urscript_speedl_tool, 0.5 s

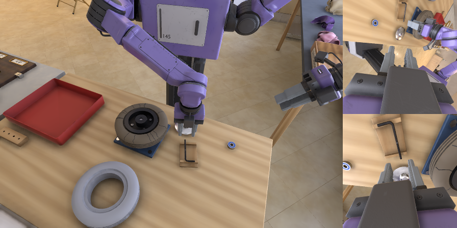R 65 552 426, 0 100 1, -100 0 7, 36. L 330 381 405, -70 71 9, -70 -71 9, 25. Base. Camera 637, 1 73 68, 100 -2 0

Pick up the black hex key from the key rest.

speedl(in_tool([0.019, 0.001, 0.014, 0.00, 0.00, -0.03]), a=5) # right
rq_move(158) # right
speedl(in_tool([0.000, 0.000, 0.000, 0.00, 0.00, 0.00]), a=5) # left
rq_move(188) # left
set_base([0.000, 0.000, 0.000])
